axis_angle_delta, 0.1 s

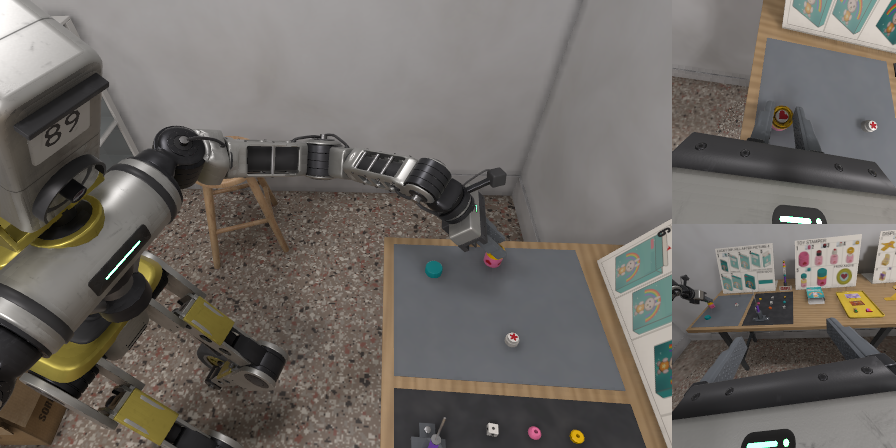R 260 -325 286, 89 34 -29, 39 -91 13, 110. L 632 343 55, 68 14 -72, 20 -98 0, 26. Base. Camera 568 -222 691, -29 60 -74, 93 37 -6

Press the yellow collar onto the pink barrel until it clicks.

right position: 0.0 0.0 0.0
left position: 0.0 0.0 -0.5; gripper: 4.2
